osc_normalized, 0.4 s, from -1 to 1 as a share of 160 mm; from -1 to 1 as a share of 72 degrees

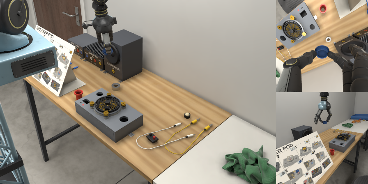R 570 192 306, 11 -2 -99, 45 89 3, 35, tips 0 -30 176, 30 95 176, 0 28 178, -30 96 176. Base. Camera -168 -977 996, 51 64 -58, 78 -62 0

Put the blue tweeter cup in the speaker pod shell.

[-0.171, -0.428, -0.209, -0.007, 0.008, -0.216, 0.74, 0.000, 0.000, 0.000, 0.000, 0.000, 0.000, 0.000, 0.000, 0.000, 0.000, 0.000, 0.000, 0.000, 0.000, 0.000]
